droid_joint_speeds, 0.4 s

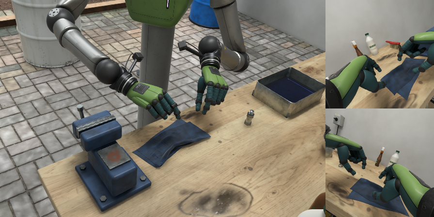R joints 63 7 -78 68 118 -23 -41, 564 225 969, -6 64 -76, 41 71 57, 29, tips 15 16 124, 15 77 125, 6 43 74, -10 40 66, -21 39 60. L joints -5 26 -3 133 -9 -69 56, 499 305 974, 54 -4 -84, -74 -51 -44, 17, tips 15 -24 125, 15 -69 125, 6 -43 74, -10 -40 66, -22 -39 60. Camera 1224 361 1518, -77 -19 -62, -30 95 9

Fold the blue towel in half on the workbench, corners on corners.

[-0.04, 0.06, 0.00, 0.12, 0.03, -0.03, 0.00, 0.70, 0.000, 0.000, 0.000, 0.000, 0.000, 0.000, 0.000, 0.000, 0.000, 0.000, 0.000, 0.000, 0.000, 0.000, 0.000, -0.11, 0.05, 0.01, 0.04, 0.00, 0.18, -0.02, 0.83, 0.000, 0.000, 0.000, 0.000, 0.000, 0.000, 0.000, 0.000, 0.000, 0.000, 0.000, 0.000, 0.000, 0.000, 0.000]
